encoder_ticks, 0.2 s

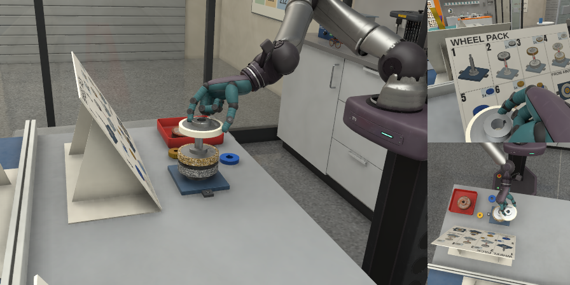R joints 72 67 81 125 39 -47 -40, 576 -31 175, 51 44 -74, 76 -64 13, 45, tips 15 6 124, 15 86 125, 6 45 63, -10 42 56, -22 42 51. Torso joints 719. Base. Camera 935 792 504, -38 -84 -39, -92 40 5
2866,2808,2972,3469,2486,1517,1587,45,15,6,124,15,86,125,6,45,63,-10,42,56,-22,42,51,719,0,0,2048

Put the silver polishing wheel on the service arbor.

2972,2792,2980,3477,2504,1602,1539,30,17,36,121,18,55,120,6,45,63,-10,44,55,-21,41,52,718,0,0,2048
